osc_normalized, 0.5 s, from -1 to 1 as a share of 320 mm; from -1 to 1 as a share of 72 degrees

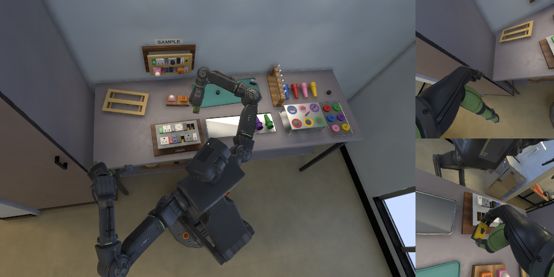R 426 -256 138, 2 -1 -100, -57 82 -2, 39, tips 15 19 125, 23 74 126, 6 73 126, -10 42 56, -22 41 51. L 303 357 305, 0 0 -100, -100 0 0, 96, tips 15 12 123, 21 -106 124, 4 -106 125, -13 -107 122, -28 -104 102. Base. Camera -131 301 1377, 26 -35 -90, -63 -77 11

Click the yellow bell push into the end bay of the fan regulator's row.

[-0.127, 0.207, -0.081, -0.008, 0.005, 0.333, 0.49, 0.000, 0.000, 0.000, 0.000, 0.000, 0.000, 0.000, 0.000, 0.000, 0.000, 0.000, 0.000, 0.000, 0.000, 0.000, 0.000, 0.005, -0.002, 0.000, 0.000, 0.000, -1.00, 0.000, 0.000, 0.000, 0.000, 0.000, 0.000, 0.000, 0.000, 0.000, 0.000, 0.000, 0.000, 0.000, 0.000, 0.000, 0.000, 0.000, 0.000]
